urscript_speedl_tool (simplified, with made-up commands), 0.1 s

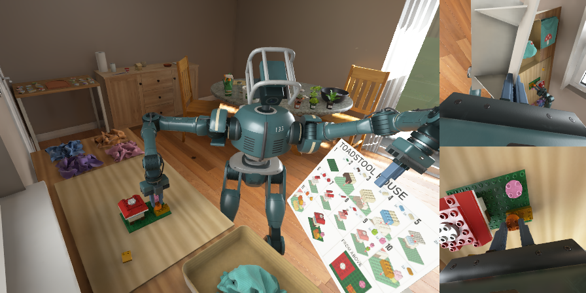R -248 748 792, 0 100 0, 80 0 60, 25. L 451 398 517, -49 87 -8, -85 -50 -15, 3. Base. Camera 828, 2 50 87, 100 -3 0

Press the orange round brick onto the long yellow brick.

right: speedl(in_tool([0.000, 0.000, 0.000, 0.00, 0.00, 0.00]), a=5)
right: rq_move(224)
left: speedl(in_tool([0.000, 0.000, 0.000, 0.00, 0.00, 0.00]), a=5)
left: rq_move(255)
set_base([0.000, 0.000, 0.00])
